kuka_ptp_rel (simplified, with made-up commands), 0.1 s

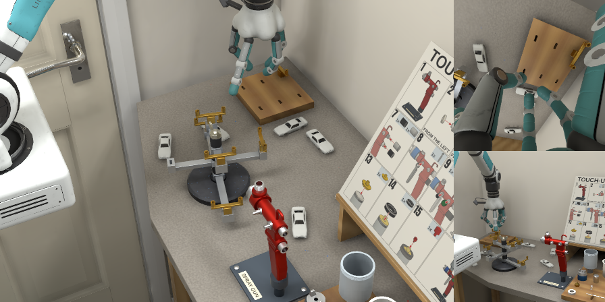R joints -18 43 87 1 50 52, 633 192 116, -1 1 -100, 83 -56 -1, 26, tips 0 -21 147, 112 -37 129, 12 17 146, -13 17 146, -113 -37 129. Torso joints 759. Base. Camera 68 -989 1030, 28 70 -66, 91 -41 -4

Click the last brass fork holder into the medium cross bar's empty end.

PTP_REL {A1 -0.70, A2 4.32, A3 -6.52, A4 -0.28, A5 2.43, A6 -6.74}
GRIP(26.5)
